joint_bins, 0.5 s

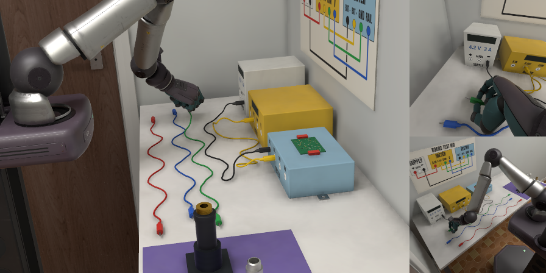R joints -16 62 48 110 52 -53 -13, 415 418 36, 4 50 -87, 99 -17 -5, 2, tips 18 34 106, 19 58 108, 6 43 66, -10 40 58, -21 40 53. Torso joints 684. Base. Camera 343 -1234 608, 6 92 -38, 99 -10 -7

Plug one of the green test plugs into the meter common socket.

155 101 151 147 165 108 169 0 128 128 128 128 128 128 128 129 127 128 129 127 128 129 128 129 128 128 128
